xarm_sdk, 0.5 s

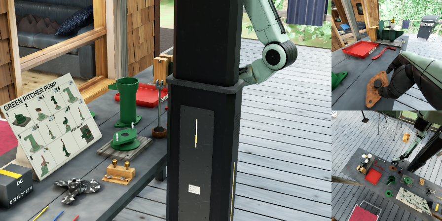R 202 213 853, -5 57 -82, 100 10 0, 33, tips 20 20 149, 19 92 150, 8 52 90, -13 48 80. Base. Camera -1800 -665 1761, 83 40 -38, 44 -90 1
arm.set_servo_cartesian([201.6, 212.6, 853.0, 179.8, -34.9, 95.7])
arm.set_gripper_position(240)
arm.move_thumb(19.7, 20.3, 148.8)
arm.move_index(19.4, 91.8, 150.2)
arm.move_middle(8.2, 52.1, 89.7)
arm.move_ring(-13.3, 48.4, 79.5)
base.move(0.0, 0.0, 0.0)

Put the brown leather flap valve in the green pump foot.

arm.set_servo_cartesian([200.1, 244.2, 808.1, 180.3, -34.9, 94.9])
arm.set_gripper_position(237)
arm.move_thumb(19.9, 20.3, 148.8)
arm.move_index(19.3, 91.4, 150.2)
arm.move_middle(8.2, 52.4, 89.0)
arm.move_ring(-13.2, 48.4, 79.1)
